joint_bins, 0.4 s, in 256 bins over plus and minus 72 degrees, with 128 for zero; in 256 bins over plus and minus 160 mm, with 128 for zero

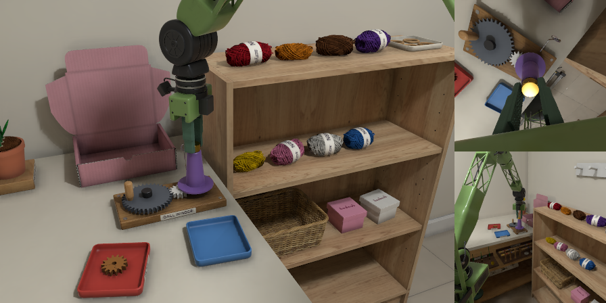R joints 13 32 110 0 38 169, 767 -160 130, 0 0 -100, -3 -100 0, 27. Torso joints 570. Base. Camera 408 573 531, 32 -84 -45, -94 -35 -1

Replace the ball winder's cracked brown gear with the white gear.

128 128 128 128 128 128 104 128 128 128 128
